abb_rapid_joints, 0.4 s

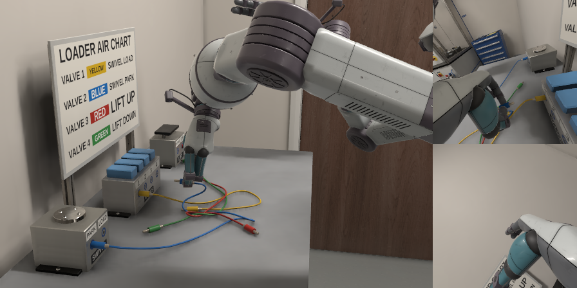R joints 72 57 3 140 30 -59 126, 653 -286 450, 71 70 13, 66 -71 23, 119, tips 21 -14 152, 30 130 154, 6 130 155. L joints 151 12 -118 90 -78 109 -1, 757 53 64, 19 12 -98, 31 -95 -6, 0, tips 23 -44 132, 27 -69 135, 9 -55 79. Torso joints 274. Camera 485 1062 488, 19 -94 -30, -98 -20 0
T_ROB_R: MoveAbsJ [72.2,57.0,3.1,139.9,29.5,-59.3,126.1], vmax, fine, tool0;
T_ROB_R: g_MoveTo 119.0;
T_ROB_R: Set_thumb [21.3,-13.6,151.9];
T_ROB_R: Set_index [30.0,129.6,153.6];
T_ROB_R: Set_middle [5.7,130.3,154.5];
T_ROB_L: MoveAbsJ [150.9,12.3,-118.4,90.1,-78.2,108.9,-0.8], vmax, fine, tool0;
T_ROB_L: g_MoveTo 0.0;
T_ROB_L: Set_thumb [22.7,-44.5,132.4];
T_ROB_L: Set_index [27.2,-69.0,135.4];
T_ROB_L: Set_middle [9.0,-55.4,78.8];
Set_torso [273.7];

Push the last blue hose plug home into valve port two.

T_ROB_R: MoveAbsJ [72.1,57.0,3.2,139.9,29.5,-59.2,126.1], vmax, fine, tool0;
T_ROB_L: MoveAbsJ [149.1,5.8,-121.8,83.0,-82.3,112.3,-17.8], vmax, fine, tool0;
T_ROB_L: Set_thumb [27.0,-63.3,122.6];
T_ROB_L: Set_index [31.5,-51.1,123.8];
T_ROB_L: Set_middle [9.0,-54.6,79.4];
